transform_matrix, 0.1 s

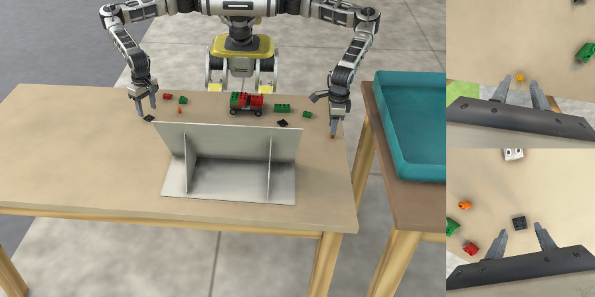R 420 -324 46, 0 0 -100, 86 -52 0, 56. L 477 370 47, 0 0 -100, -100 3 0, 40. Base. Camera 1658 146 948, -75 -11 -65, -12 99 -3
right matrix: 0.515 0.857 0.002 0.420 0.857 -0.515 -0.001 -0.324 0.000 0.002 -1.000 0.046; gripper: 0.056
left matrix: -0.027 -1.000 -0.004 0.477 -1.000 0.027 0.001 0.370 -0.001 0.004 -1.000 0.047; gripper: 0.040
base: 0.000 0.000 0.000

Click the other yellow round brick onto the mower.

left matrix: -0.035 -0.999 -0.005 0.477 -0.999 0.035 0.000 0.369 0.000 0.005 -1.000 0.046
